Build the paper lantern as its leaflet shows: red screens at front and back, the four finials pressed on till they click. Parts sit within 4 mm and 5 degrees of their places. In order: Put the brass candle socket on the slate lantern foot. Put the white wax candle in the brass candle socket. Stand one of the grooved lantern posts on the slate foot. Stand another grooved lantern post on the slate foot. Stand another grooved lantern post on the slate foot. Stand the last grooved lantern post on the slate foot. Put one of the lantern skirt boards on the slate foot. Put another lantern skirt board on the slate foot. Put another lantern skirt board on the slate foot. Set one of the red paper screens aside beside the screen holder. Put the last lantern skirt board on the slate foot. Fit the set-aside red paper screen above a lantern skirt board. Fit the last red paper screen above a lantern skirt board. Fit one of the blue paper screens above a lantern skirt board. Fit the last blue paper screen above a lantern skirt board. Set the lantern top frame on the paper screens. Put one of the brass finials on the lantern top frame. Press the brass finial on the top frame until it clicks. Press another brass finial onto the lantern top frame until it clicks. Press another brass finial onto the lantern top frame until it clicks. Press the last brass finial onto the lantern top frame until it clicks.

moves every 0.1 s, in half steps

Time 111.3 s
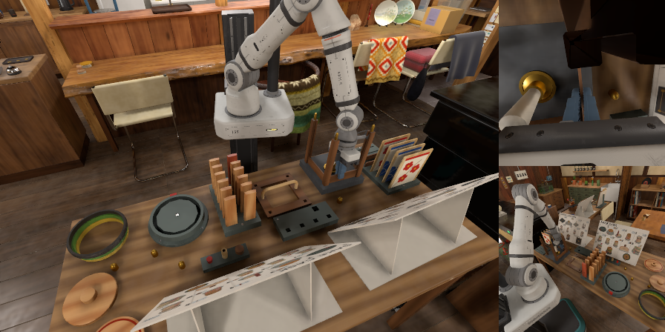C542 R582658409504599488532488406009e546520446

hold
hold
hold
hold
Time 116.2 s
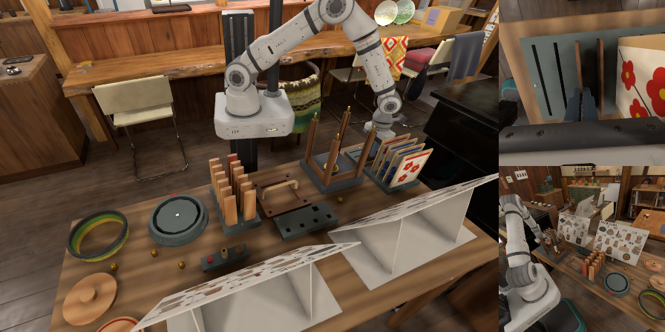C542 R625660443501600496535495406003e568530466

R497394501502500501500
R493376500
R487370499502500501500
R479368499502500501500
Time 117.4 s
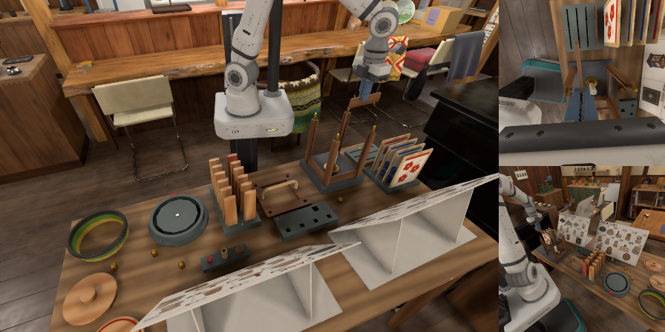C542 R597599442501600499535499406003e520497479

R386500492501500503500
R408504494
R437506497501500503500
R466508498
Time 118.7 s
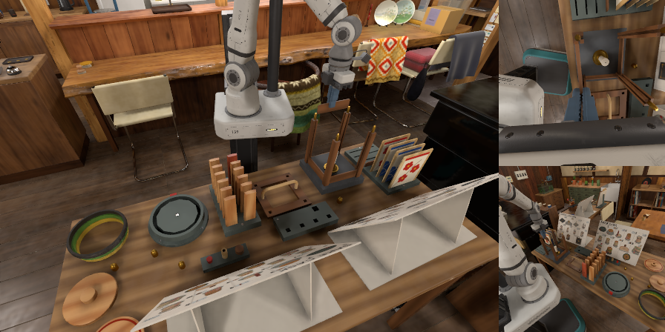C542 R571604441500600500533500406003e507494483

R500522500
R500520500
R500518500
R500510500
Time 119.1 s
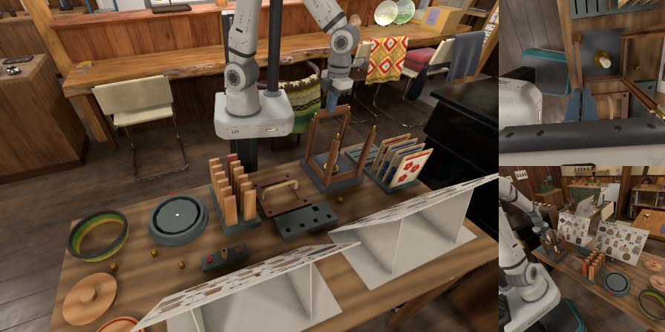C542 R571609441500600500533500406003e510494481

hold
hold
hold
R498488499
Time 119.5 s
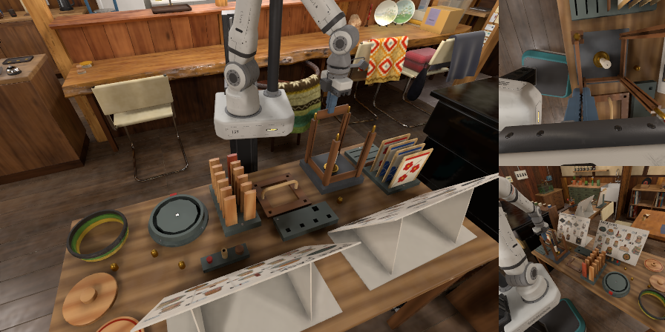C542 R571609441501600500533500406003e510494481

R498478499
R499482506
R496496511
R498508508
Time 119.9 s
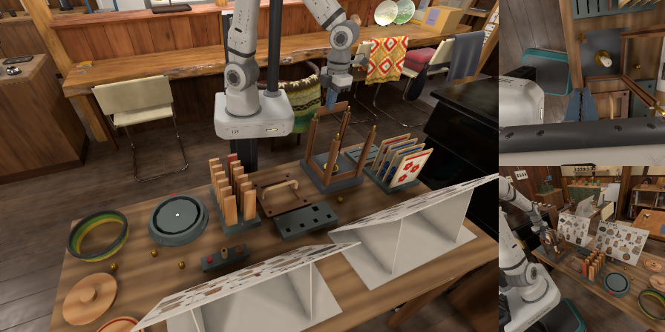C542 R570607442500600500533500406003e508494483

R499512502
R500512500
hold
R500492500
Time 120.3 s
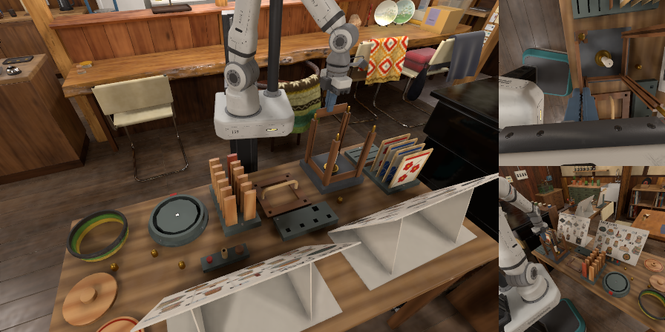C542 R570609442499600500533500406003e509494482

R500478500
R500466500
R499462497500498500500
R499470495500496500500
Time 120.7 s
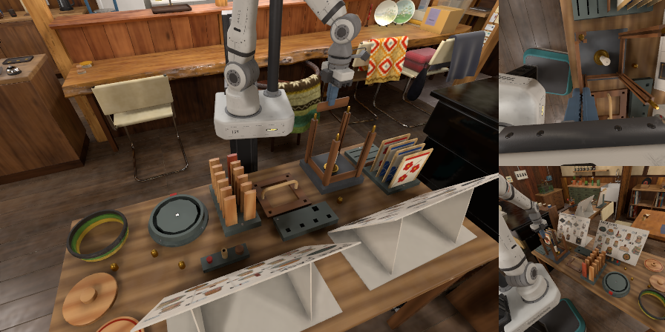C542 R570602442500600500534500406003e505493484

R499484495
R499494497500498500500
R501498498
hold
hold
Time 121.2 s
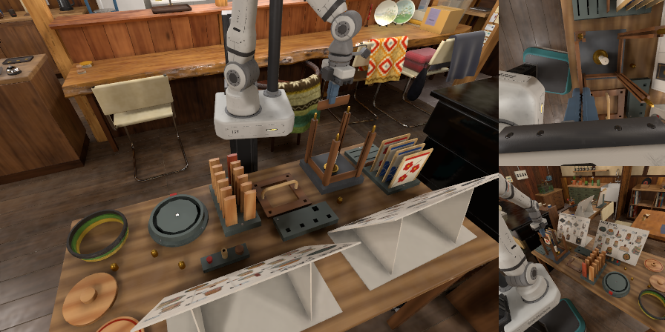C542 R570600441500600500535500406003e505493485

R503504499500502500500
R504512498500506500500
R504524498
R501532498
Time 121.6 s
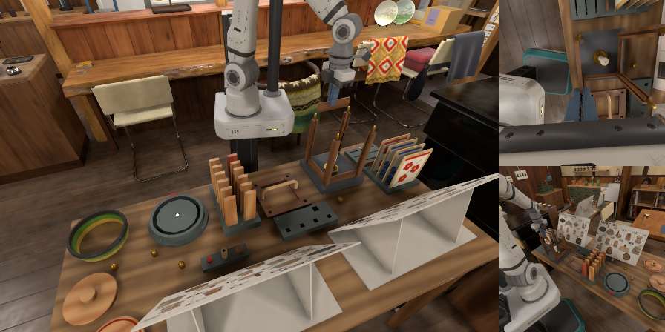C542 R571603441500600500533500405003e506493483

R500528500
R500522500
R500520500
R500518500
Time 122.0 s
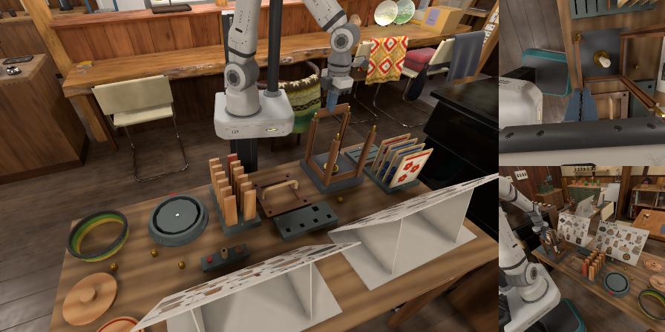C542 R571608441500600500533500405003e509494481

R500510500
hold
hold
R500522500500500500509
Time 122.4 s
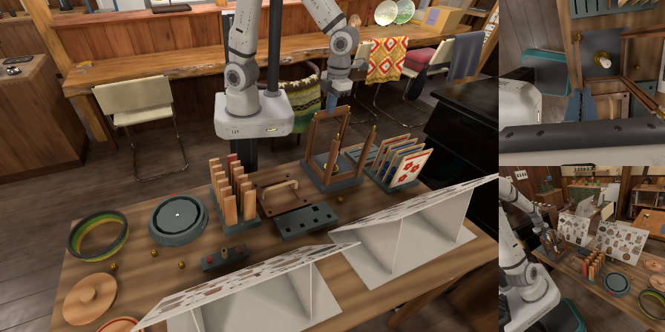C542 R571610441500600500533500405003e510494481

R500548500
R500570500
R500576500
R498578499
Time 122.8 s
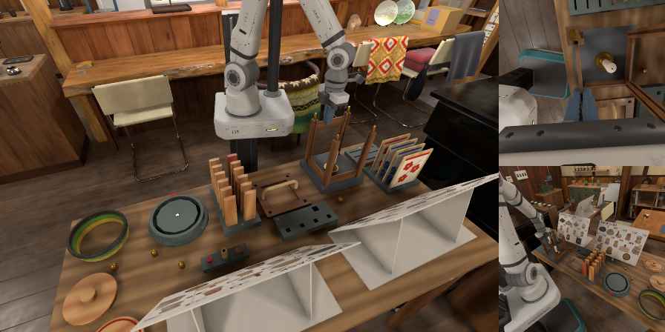C542 R571623441499600500533500405004e518497476

R500576500498500499500
R500576500489500496500
R500572500481500493500
R500570500484500492509
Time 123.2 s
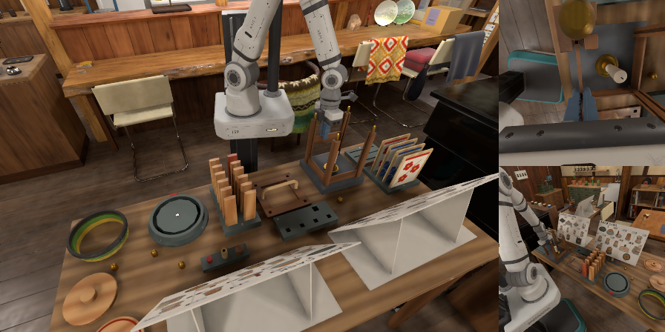C542 R571639441502600493532493406004e529501470

R500570500490500497500
R501572498495500497509
R500568500
R499554502500500500500
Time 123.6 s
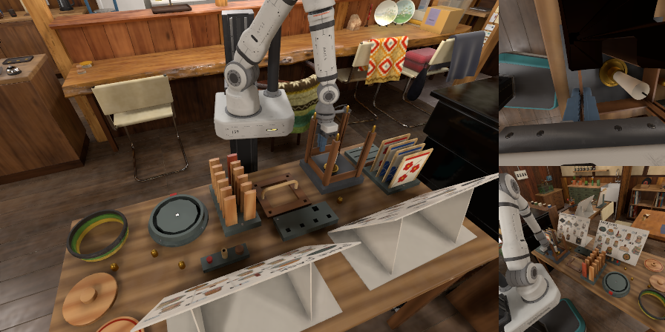C542 R571654441504599489532488406005e541509464

R500538500
R501518498
hold
hold
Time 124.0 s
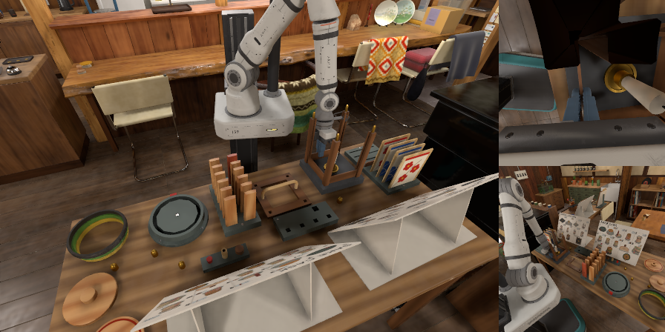C542 R571659441504599489532488406005e545512462

R498500499
hold
hold
R500498500500500500512
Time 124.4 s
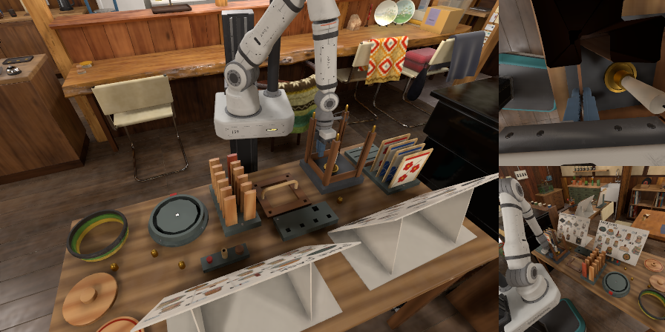C542 R571659441504599489532488406004e545512461

hold
hold
hold
hold
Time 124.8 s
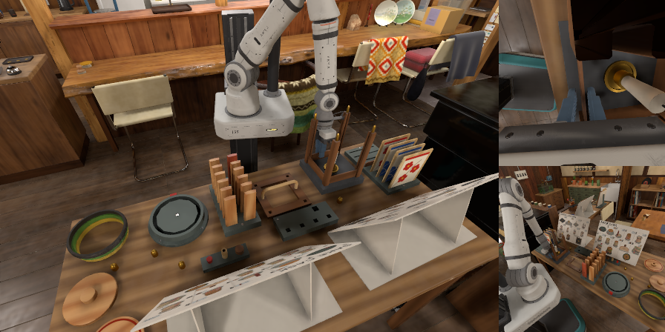C542 R571659441504599489532488406017e545512462

hold
hold
hold
hold
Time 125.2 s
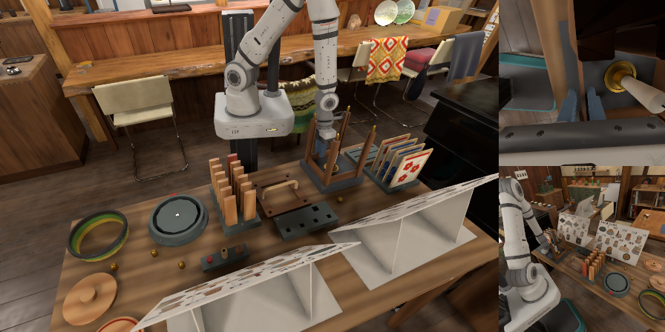C542 R571659441504599489532488406017e545512462

hold
hold
R501472498
R501442498
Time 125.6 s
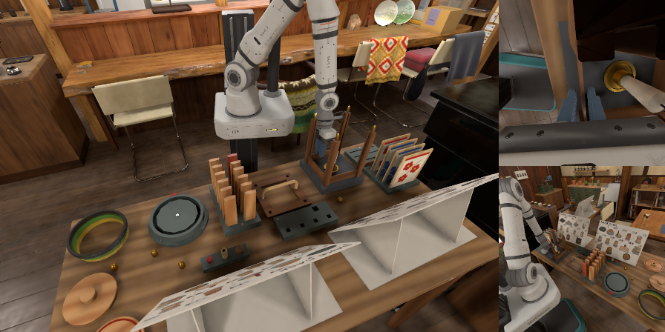C542 R571657441504599489532488406017e544511462

R499420502
R497414501
R499412497509500505500
R500412500518500509500
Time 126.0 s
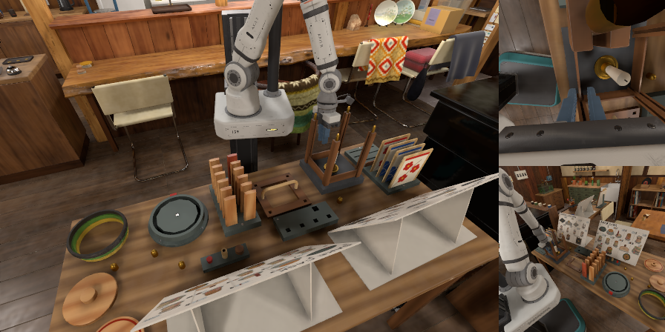C542 R571639441503600491532490406017e529501471

R502414501518500506500
R502416501512500503500
R499410502
R503406499
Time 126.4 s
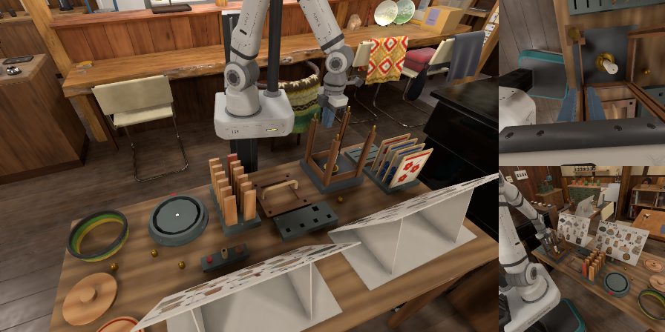C542 R571623441500600500533500405017e516496477

R518424497
R539452493
R574478486
R603492480500498500500
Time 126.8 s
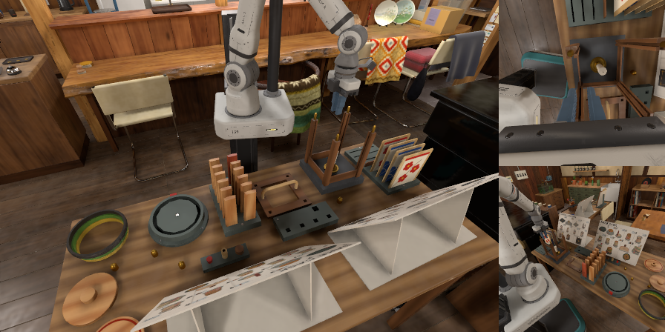C542 R576609440500600500533500405017e515496478

R621500477
R628504476500498500500
R629506475
R629512475
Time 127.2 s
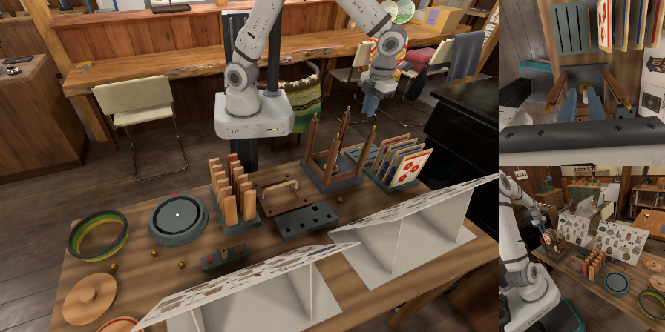C542 R605609434499600500534500406017e535504471

R624526476
R615540480501498498500
R589554483
R561564488
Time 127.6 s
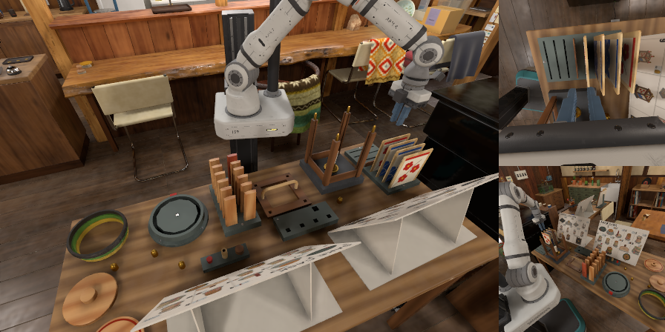C542 R629617430499600501535501406017e554517464

R532572493
R513574498
R502566501
R498552499
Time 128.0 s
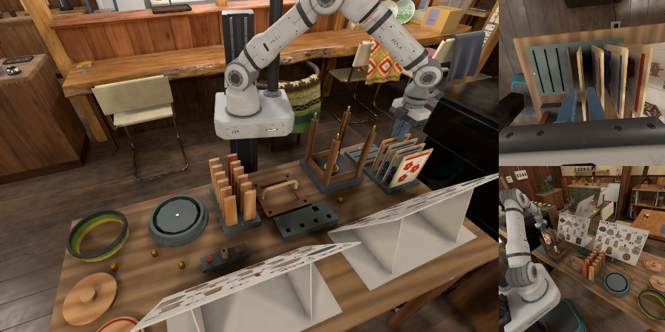C542 R633631429500600501535501406017e561525462

R498530499
hold
hold
hold
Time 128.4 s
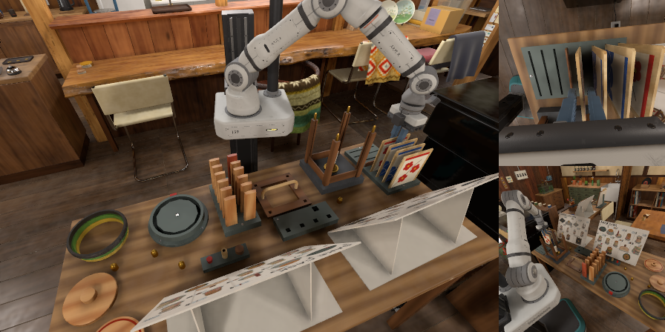C542 R633635429500600500535500406017e562526461

R500500500500500500484
hold
hold
hold
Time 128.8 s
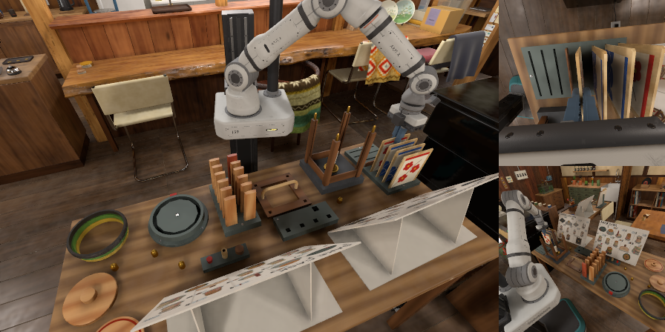C542 R633635429500600500535500406003e562526461

R500496500
R500478500
R499460502
R496450511
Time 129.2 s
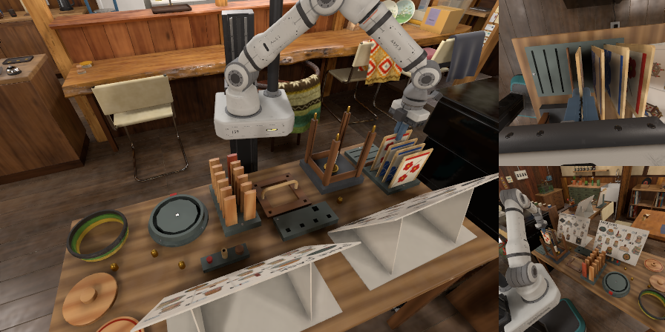C542 R633630429500600500535500406003e561525462

R491452527500498500500
R481464559
R471478588500498500500
R465492605
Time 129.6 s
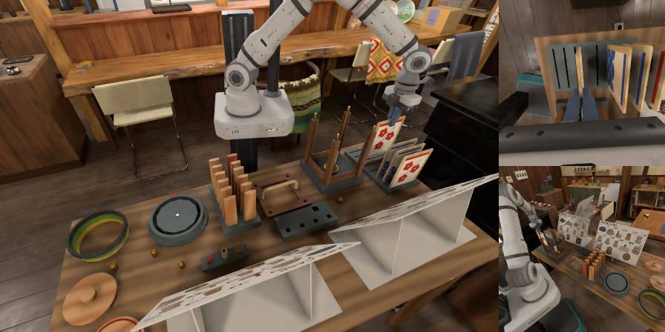C542 R629623444500600500536500407003e555517469

R464502602500498500500
R472514579
R482520550502498501500
R493520524
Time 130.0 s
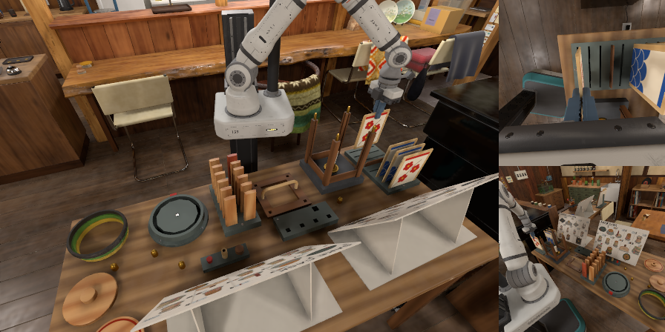C542 R623626458500600500537500407003e551512477

R498514508
hold
hold
R500500500
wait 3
